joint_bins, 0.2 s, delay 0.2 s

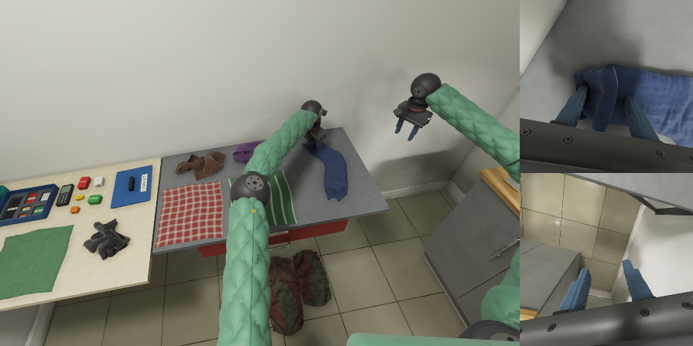R joints 83 68 -66 92 87 -107 93, 771 -577 911, 0 0 -100, 94 35 0, 47. L joints 96 -12 -107 38 -68 74 -25, 966 -292 777, 5 -17 -98, -95 -31 1, 54. Torso joints 450. Base. Camera 145 148 1645, 64 -13 -75, -28 -96 -7

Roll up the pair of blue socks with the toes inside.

128 128 128 128 128 128 128 108 128 128 128 128 128 128 128 94 128 128 128 128
